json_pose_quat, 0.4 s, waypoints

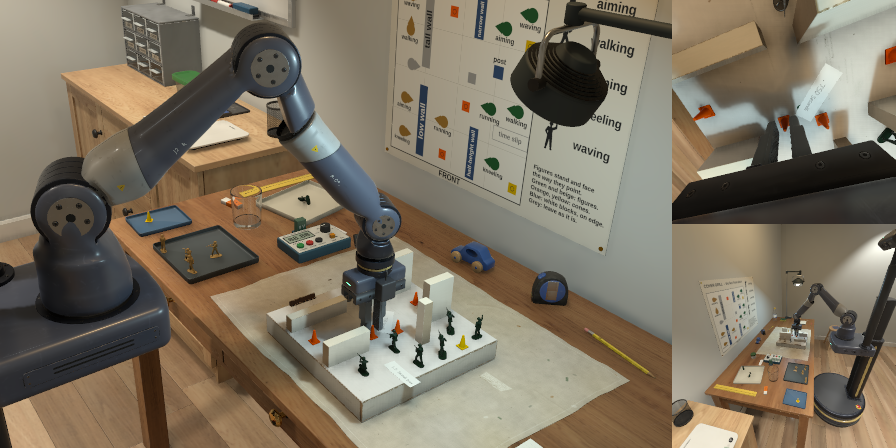R 507 -197 73, -1 -1 -100, 100 -6 -1, 17. Base. Camera -243 -1059 861, 54 71 -45, 80 -60 2
{"arm": {"position": [0.507, -0.197, 0.073], "rotation": [0.002, -0.726, -0.687, 0.006], "gripper": 0.017}, "base": [0.000, 0.000, 0.000]}

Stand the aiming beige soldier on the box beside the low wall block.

{"arm": {"position": [0.503, -0.158, 0.106], "rotation": [0.002, -0.750, -0.661, 0.006], "gripper": 0.020}}
